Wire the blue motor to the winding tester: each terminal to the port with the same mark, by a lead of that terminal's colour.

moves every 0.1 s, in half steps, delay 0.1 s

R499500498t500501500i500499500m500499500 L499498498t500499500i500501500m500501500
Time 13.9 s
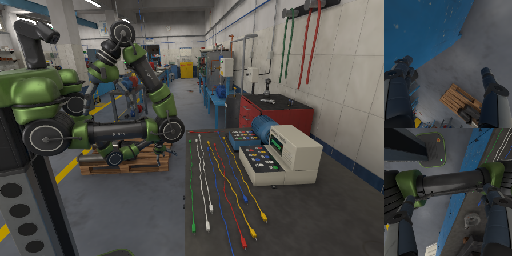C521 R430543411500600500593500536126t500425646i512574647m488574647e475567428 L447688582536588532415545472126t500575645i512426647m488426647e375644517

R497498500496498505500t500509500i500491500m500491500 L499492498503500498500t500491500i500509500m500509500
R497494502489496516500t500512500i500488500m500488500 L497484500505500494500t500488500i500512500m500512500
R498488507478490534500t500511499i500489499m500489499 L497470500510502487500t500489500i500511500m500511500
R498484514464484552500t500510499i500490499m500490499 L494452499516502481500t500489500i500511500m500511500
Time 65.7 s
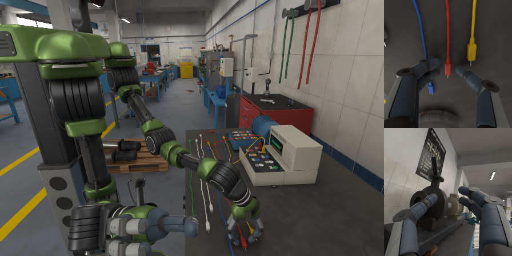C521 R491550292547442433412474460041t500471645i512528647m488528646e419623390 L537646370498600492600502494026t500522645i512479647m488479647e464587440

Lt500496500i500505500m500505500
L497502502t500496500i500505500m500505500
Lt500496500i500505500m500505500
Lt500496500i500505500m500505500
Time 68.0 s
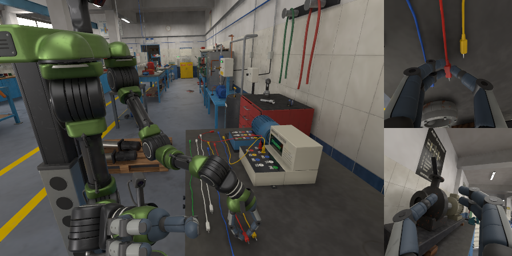C521 R491550292547442433412474460041t500471645i512528647m488528646e419623390 L538634371520596481597477490006t500512644i512488646m488490647e455600449

L491370562477514427500t500483492i500514494m500516493
L494374575485512424500t500482491i500515494m500517492
L500380590493510425500
L504388602501508424500
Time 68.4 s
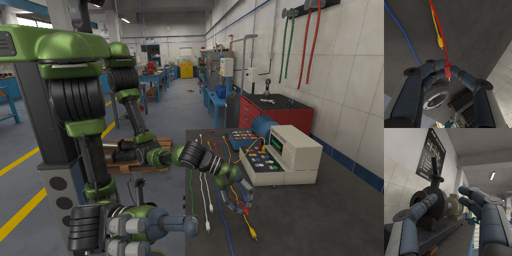C521 R491550292547442433412474460041t500471645i512528647m488528646e419623389 L538617379550581469582445488006t500512644i512488646m488490647e446610459

L510396613510504427500
L513404620516500428500
L516412628524496432500
L518420634528494434500
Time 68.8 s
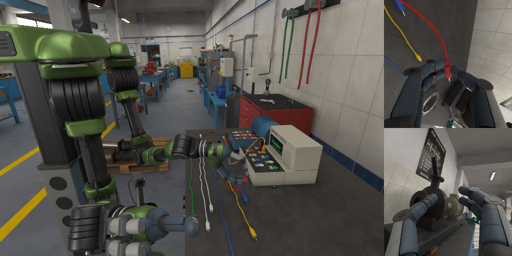C521 R491550292547442433412474460041t500471645i512528647m488528646e419623389 L541598399579554472551416481006t500512644i512488646m488490647e434619475

L521426637536490438500
L520434640540488440500
L520442643546484445500
L518450644549482448500
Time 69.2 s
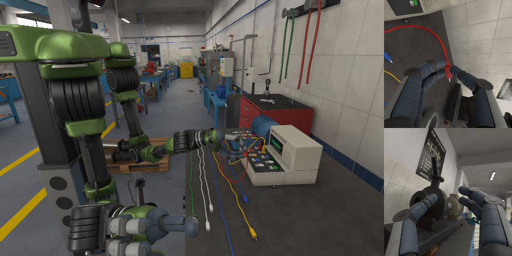C521 R491550292547442433412474460041t500471645i512528647m488528646e419623389 L545587421595530486523409465005t500512644i512488646m488490647e428622485

L517456642552480453500
L519462641555478456500t500483492i500513494m500516493
L520474643561476462500t500488495i500510496m500512495
L522486646566474468500
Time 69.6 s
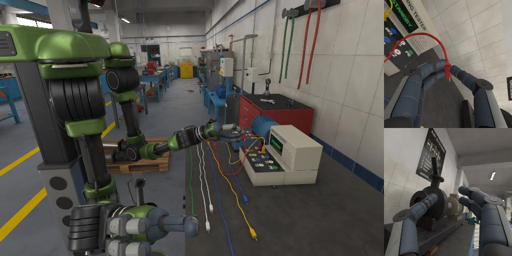C521 R491550292547442433412474460041t500471645i512528647m488528646e419623389 L548581441600510501508418444005t500512644i512488646m488490647e423623491

L526502648574474475500
L530520650578472484500
L536542651581472491500
L541562647581474501500
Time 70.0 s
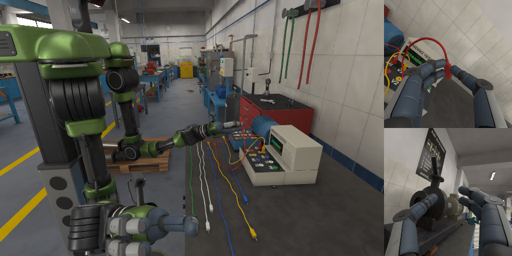C521 R491550292547442433412474460041t500471645i512528647m488528646e419623389 L553582467598491517510450414006t500512644i512488646m488489647e418623495

L549584638578478511500
L555602626574484519500
L566622608568490527500t500487495
L572634589560496533500t500485493i500512495m500514493
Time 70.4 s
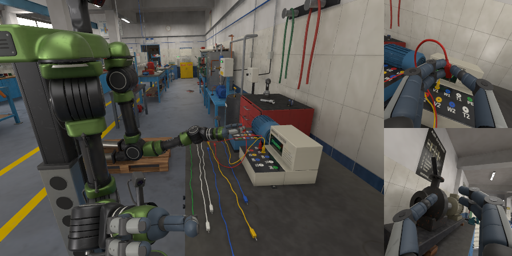C521 R491550292547442433412474460041t500471645i512528647m488528646e419623389 L562597488597490522521491403006t500512644i512488646m488489647e420623496

L572628563547500532500t500483492i500513494m500516493
L564612542532504529500t500482491i500514494m500517492
L550582523520504523500
L534554515510502517500
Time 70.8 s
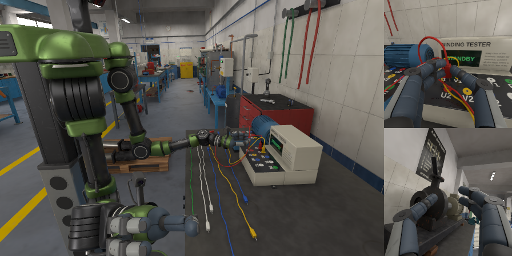C521 R491550292547442433412474460041t500471645i512528647m488528646e419623389 L573616496598501520520515403005t500512644i512488646m488490647e429622497

L518530507
Lt500484493i500513495m500515493
L501504502t500488495i500509496m500512495
L500500500
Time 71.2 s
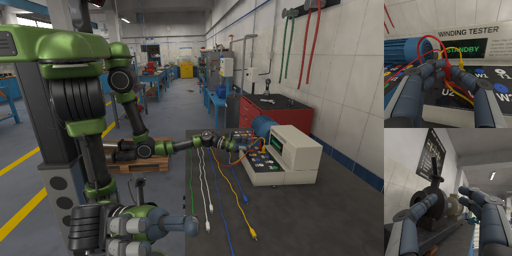C521 R491550292547442433412474460041t500471645i512528647m488528646e419623389 L576620497598504520519518404006t500512644i512488646m488490647e432622497

hold
hold
hold
L505498496503502500500
L512500493506502501500
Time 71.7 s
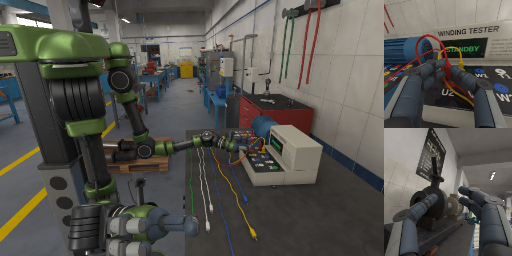C521 R491550292547442433412474460041t500471645i512528647m488528646e419623389 L576620497598505520519519404006t500512644i512488646m488489647e432622497

L512506493
L509512496504500499500
hold
L496506501
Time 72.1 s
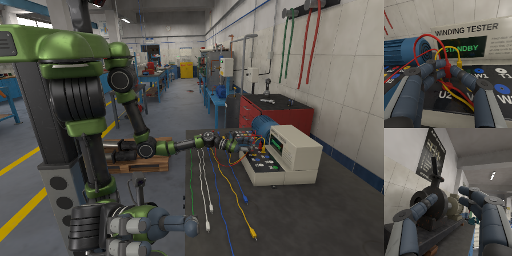C521 R491550292547442433412474460041t500471645i512528647m488528646e419623389 L578622496598504520518521404006t500512644i512488646m488489647e434621497

L475500506
L452500513
L433500521
L426498521
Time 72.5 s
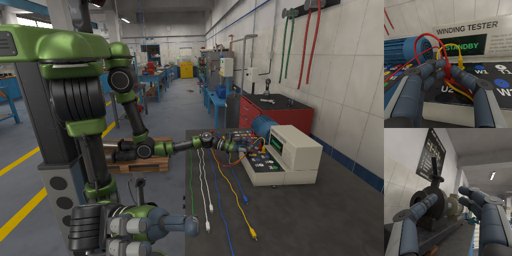C521 R491550292547442433412474460041t500471645i512528647m488528646e419623389 L573622497598504519518521404006t500512644i512488646m488489647e429622497

L434498519
L451498514
L472496509
L492494503
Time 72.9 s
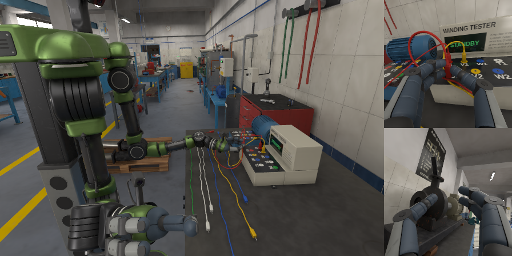C521 R491550292547442433412474460041t500471645i512528647m488528646e419623389 L564622500598504519518521404006t500512644i512488646m488489647e422623497

L528488494
L560486487
L569488485
L559494486
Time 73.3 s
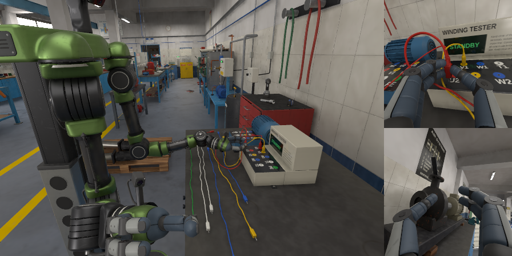C521 R491550292547442433412474460041t500471645i512528647m488528646e419623389 L571620498598504520518521404006t500512644i512488646m488489647e427622497

L537498490
L519498496
hold
hold
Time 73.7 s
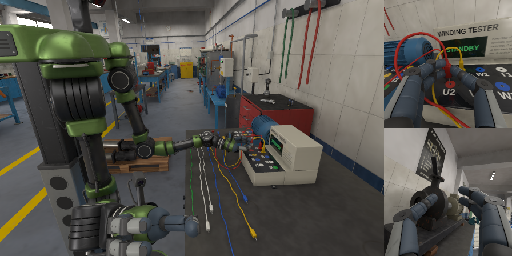C521 R491550292547442433412474460041t500471645i512528647m488528646e419623389 L576620497598504520518521404006t500512644i512488646m488489647e432622497

L500498500
hold
hold
hold
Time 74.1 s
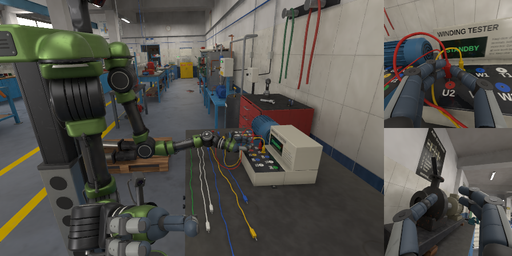C521 R491550292547442433412474460041t500471645i512528647m488528646e419623389 L576620497598504520518521404006t500512644i512488646m488489647e432622497

hold
L498502501t500486494i500511496m500514494
L497506502500500503500t500484493i500513495m500515493
L498512501
L498516501
L498518501
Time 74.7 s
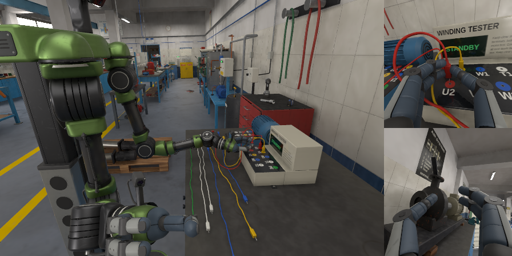C521 R491550292547442433412474460041t500471645i512528647m488528646e419623389 L576621497598505520518521404006t500512644i512488646m488489647e433622497

L497516500
hold
hold
Lt500482491i500515493m500517492
